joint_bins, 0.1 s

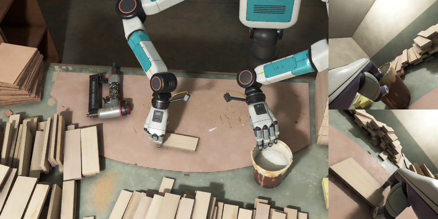R joints 64 68 -81 104 41 -54 55, 541 -357 19, -2 -10 -100, 100 -8 -1, 29, tips 14 8 123, 15 72 123, 7 32 75, -8 28 69, -16 30 59. L joints 98 8 -120 100 29 -94 126, 593 -5 112, 46 16 -87, -82 -30 -49, 3, tips 15 -39 121, 21 -61 122, 5 -53 123, -13 -55 120, -28 -67 107. Torso joints 382. Camera 1421 -68 1323, -61 -18 -78, -17 98 -10

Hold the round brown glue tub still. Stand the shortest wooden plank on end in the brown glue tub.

128 129 128 129 129 127 128 38 128 127 128 128 129 128 128 128 128 128 128 128 128 128 128 128 128 128 128 128 128 128 0 128 128 128 128 128 128 128 128 128 128 128 128 128 128 128 128
